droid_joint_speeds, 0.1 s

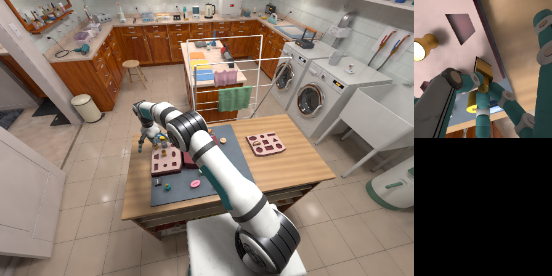R joints -31 60 56 1 63 16, 668 369 107, 0 2 -100, 97 24 0, 9, tips 0 -12 146, 90 -29 145, 7 10 147, -7 10 146, -89 -29 145. Torso joints 756. Base. Camera 20 175 839, 64 -13 -76, -19 -98 0

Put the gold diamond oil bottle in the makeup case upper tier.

[0.00, 0.05, -0.03, 0.00, -0.01, 0.00, 1.00, 0.000, 0.000, 0.000, 0.000, 0.000, 0.000, 0.000, 0.000, 0.000, 0.000, 0.000, 0.000, 0.000, 0.000, 0.000, 0.000, 0.000, 0.000, 0.00]
